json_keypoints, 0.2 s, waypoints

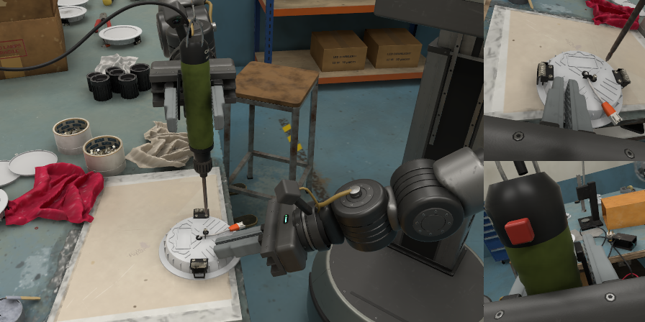R 716 -133 1045, 72 69 -2, 69 -72 0, 43. L 690 -117 822, 45 -79 -41, -87 -49 -1, 4. Camera 1069 211 1327, -65 -50 -57, -61 79 0
{"right": {"points": [629.0, -215.9, 1047.7, 694.1, -110.3, 1045.4, 737.7, -156.1, 1045.4]}, "left": {"points": [635.3, -22.1, 871.9, 679.0, -123.1, 822.4, 700.3, -111.0, 822.6]}}

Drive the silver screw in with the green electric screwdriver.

{"right": {"points": [630.3, -215.9, 1032.6, 696.6, -111.5, 1030.2, 738.3, -155.5, 1030.1]}, "left": {"points": [635.8, -22.2, 868.3, 677.9, -123.3, 817.4, 701.6, -109.8, 817.5]}}
